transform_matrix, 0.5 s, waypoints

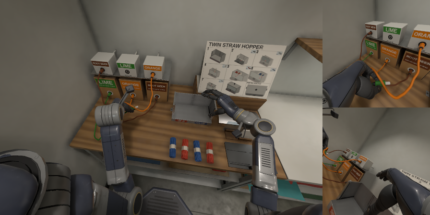R 544 -165 204, 48 57 -67, 53 42 74, 96, tips 15 -12 123, 21 106 124, 4 106 125, -13 107 122, -28 104 102. L 467 217 199, 42 -32 -85, -56 -83 3, 4, tips 13 -33 124, 16 -58 126, 7 -45 62, -10 -43 56, -22 -42 51. Base. Camera 108 9 676, 63 9 -77, 14 -99 0
right matrix: -0.704 0.527 0.476 0.544 0.703 0.420 0.574 -0.165 0.102 0.739 -0.666 0.204; gripper: 0.096; thumb: 0.015 -0.012 0.123; index: 0.021 0.106 0.124; middle: 0.004 0.106 0.125; ring: -0.013 0.107 0.122; little: -0.028 0.104 0.102
left matrix: 0.709 -0.564 0.424 0.467 -0.465 -0.825 -0.321 0.217 0.531 0.031 -0.847 0.199; gripper: 0.004; thumb: 0.013 -0.033 0.124; index: 0.016 -0.058 0.126; middle: 0.007 -0.045 0.062; ring: -0.010 -0.043 0.056; little: -0.022 -0.042 0.051
base: 0.000 0.000 0.000

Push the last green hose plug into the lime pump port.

right matrix: -0.704 0.527 0.476 0.544 0.703 0.420 0.574 -0.165 0.103 0.739 -0.666 0.204
left matrix: 0.833 -0.288 0.473 0.528 -0.241 -0.957 -0.159 0.259 0.498 0.018 -0.867 0.234; gripper: 0.000; thumb: 0.021 -0.075 0.102; index: 0.025 -0.016 0.100; middle: 0.007 -0.044 0.063; ring: -0.011 -0.043 0.056
